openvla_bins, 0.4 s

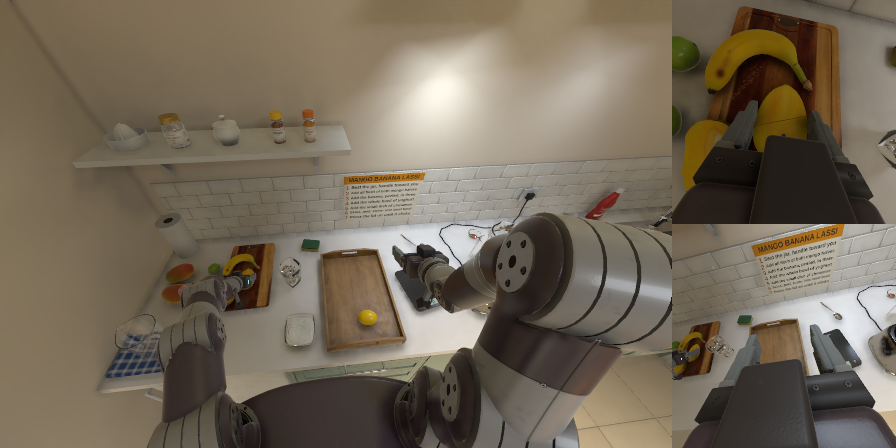R 212 76 647, -9 -25 96, 99 -6 8, 71. L -426 249 1054, -6 0 100, 100 -6 6, 72. Base. Head -6 43. Camera 1871, 0 -73 -68

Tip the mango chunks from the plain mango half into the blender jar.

128 128 128 128 128 128 193 127 122 125 130 128 129 195 128 128 128 128 128
